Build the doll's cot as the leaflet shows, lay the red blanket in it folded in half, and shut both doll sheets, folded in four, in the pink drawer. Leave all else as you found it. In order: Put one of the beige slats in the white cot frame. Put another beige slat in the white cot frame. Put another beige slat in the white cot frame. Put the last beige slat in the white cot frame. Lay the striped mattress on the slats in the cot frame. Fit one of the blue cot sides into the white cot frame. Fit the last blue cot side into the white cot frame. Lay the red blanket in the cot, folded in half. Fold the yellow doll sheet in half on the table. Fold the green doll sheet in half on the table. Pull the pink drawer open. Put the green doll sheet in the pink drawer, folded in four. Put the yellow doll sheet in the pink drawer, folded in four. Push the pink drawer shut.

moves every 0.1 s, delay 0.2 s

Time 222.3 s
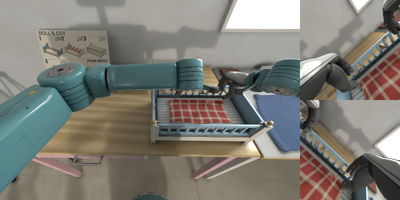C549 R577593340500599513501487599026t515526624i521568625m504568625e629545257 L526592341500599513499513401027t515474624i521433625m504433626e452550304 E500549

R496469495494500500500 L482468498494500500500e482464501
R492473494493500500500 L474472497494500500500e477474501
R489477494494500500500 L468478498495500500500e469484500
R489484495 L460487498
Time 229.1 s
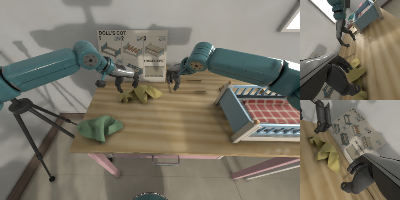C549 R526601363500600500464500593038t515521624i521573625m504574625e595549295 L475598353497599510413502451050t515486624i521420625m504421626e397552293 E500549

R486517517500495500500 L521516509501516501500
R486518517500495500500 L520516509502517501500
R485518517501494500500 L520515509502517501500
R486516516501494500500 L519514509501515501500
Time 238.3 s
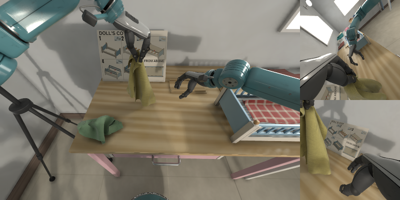C549 R533599349452588496488498599050t515514624i521579625m504580625e615556278 L490558348500600503401500485000t514461625i521451625m503454625e416533301 E500549

R503494479497507512500 L499469487498500500500e500482496
R502497486498504508500 L499480492e500489497
R501499495 Le502495500
hold
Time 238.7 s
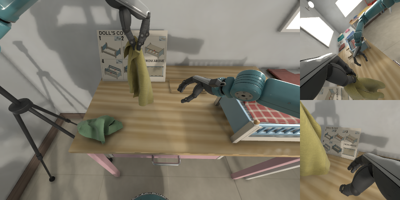C549 R534595339436577500500500600050t515514624i521579625m504580625e621557269 L490542341500600501401500484000t514461625i521451625m503454625e416525300 E500549

L500501500
hold
hold
hold
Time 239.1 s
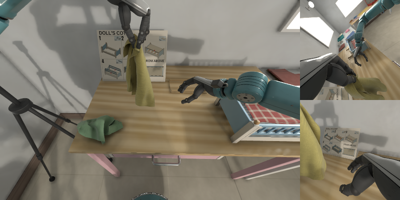C549 R534595338435576500501500600050t515514624i521579625m504580625e622557267 L490542341500600500401500484000t514461625i521451625m503454625e416524300 E500549

hold
hold
hold
hold
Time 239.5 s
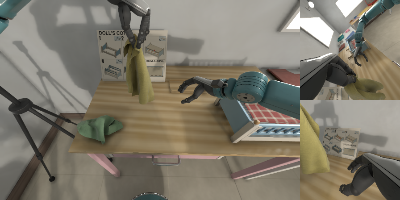C549 R534595338435576500500500600050t515514624i521579625m504580625e622557267 L490542341500600500401500484000t514461625i521451625m503454625e416524300 E500549

hold
hold
hold
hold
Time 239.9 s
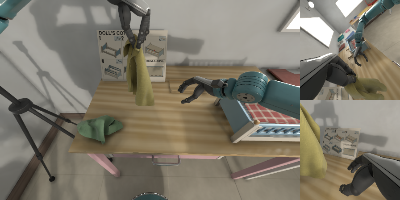C549 R534595338436576500500500600050t515514624i521579625m504580625e622557267 L490542341500600500401500484000t514461625i521451625m503454625e416524300 E500549

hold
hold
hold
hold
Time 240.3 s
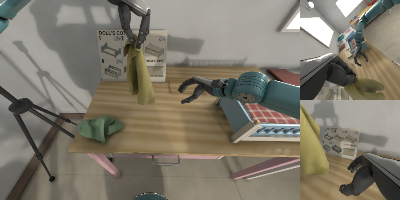C549 R534595338436576500500500600050t515514624i521579625m504580625e622557267 L490542341500600500401500484000t514461625i521451625m503454625e416524300 E500549

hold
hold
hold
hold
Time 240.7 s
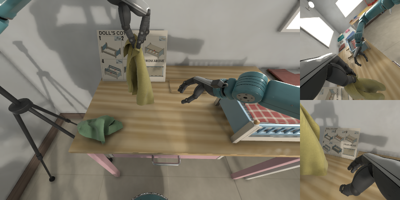C549 R534595338436576500500500600050t515514624i521579625m504580625e622557267 L490542341500600500401500484000t514461625i521451625m503454625e416524300 E500549

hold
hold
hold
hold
